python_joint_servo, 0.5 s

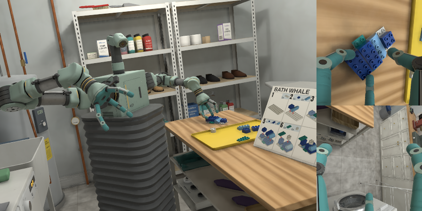R joints 71 117 -46 143 -109 65 -96, 338 -430 307, 78 1 -62, 29 -90 34, 142, tips 0 -82 147, 71 41 147, -71 41 147. L joints 106 109 -115 125 -119 64 -13, 338 487 53, 48 -13 -87, 84 -20 50, 67, tips 0 47 147, 34 -19 147, -35 -18 148. Torso joints 365. Base. Camera 943 -1197 501, -50 85 -19, 87 48 -13
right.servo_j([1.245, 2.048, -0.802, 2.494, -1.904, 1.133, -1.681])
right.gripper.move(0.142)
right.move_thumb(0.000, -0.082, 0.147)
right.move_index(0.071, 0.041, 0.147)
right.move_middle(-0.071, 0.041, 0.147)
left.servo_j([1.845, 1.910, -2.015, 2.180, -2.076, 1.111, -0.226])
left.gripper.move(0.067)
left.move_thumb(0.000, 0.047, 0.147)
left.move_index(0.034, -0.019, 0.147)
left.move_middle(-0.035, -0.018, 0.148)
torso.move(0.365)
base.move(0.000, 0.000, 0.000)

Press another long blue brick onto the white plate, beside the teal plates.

left.servo_j([1.837, 1.896, -2.005, 2.175, -2.075, 1.131, -0.224])
left.gripper.move(0.068)
left.move_thumb(0.000, 0.045, 0.147)
left.move_index(0.035, -0.019, 0.146)
left.move_middle(-0.036, -0.019, 0.147)
